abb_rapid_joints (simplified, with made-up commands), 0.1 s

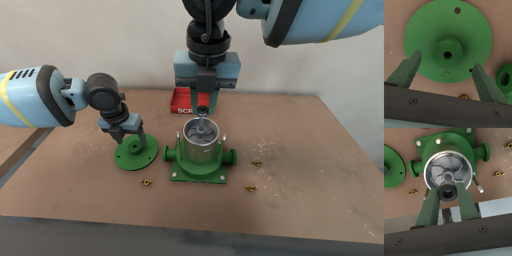R joints 143 14 -96 96 -65 89 -100, 441 -5 257, 0 0 -100, 0 -100 0, 27. L joints 120 51 -101 114 89 -82 63, 461 236 70, 0 0 -100, 0 -100 0, 78. Torso joints 404. Base. Camera 191 5 484, 64 4 -77, 6 -100 0
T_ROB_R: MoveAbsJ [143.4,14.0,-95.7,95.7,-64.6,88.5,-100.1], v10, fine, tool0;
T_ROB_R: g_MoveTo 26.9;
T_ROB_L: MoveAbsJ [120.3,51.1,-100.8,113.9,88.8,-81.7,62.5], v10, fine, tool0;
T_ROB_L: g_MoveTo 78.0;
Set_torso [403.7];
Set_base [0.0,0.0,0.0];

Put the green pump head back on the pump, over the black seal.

T_ROB_R: MoveAbsJ [142.5,14.1,-96.2,96.6,-65.6,87.6,-99.6], v80, fine, tool0;
T_ROB_R: g_MoveTo 12.8;
T_ROB_L: MoveAbsJ [118.1,50.9,-101.6,113.2,86.6,-80.0,62.4], v150, fine, tool0;
T_ROB_L: g_MoveTo 67.0;
Set_base [-0.1,-0.1,0.0];
